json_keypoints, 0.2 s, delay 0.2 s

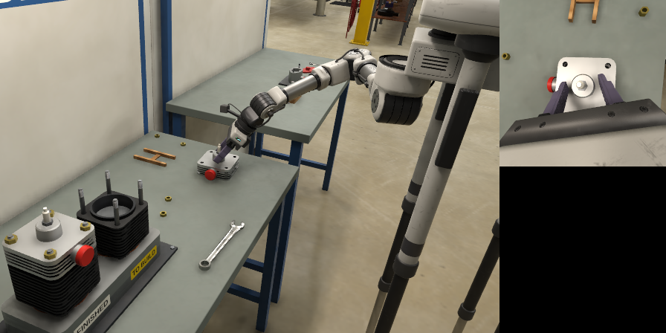R 739 -31 59, 54 20 -82, 34 -94 0, 56. Base. Camera 241 1099 695, 28 -83 -48, -93 -36 8
{"arm": {"points": [673.4, -54.2, 156.6, 725.7, 5.2, 58.7, 751.4, -66.4, 58.6]}, "base": [0.0, 0.0, 0.000]}

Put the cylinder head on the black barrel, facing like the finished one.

{"arm": {"points": [673.6, -52.2, 162.2, 730.1, -4.6, 64.3, 747.3, -52.2, 64.1]}}
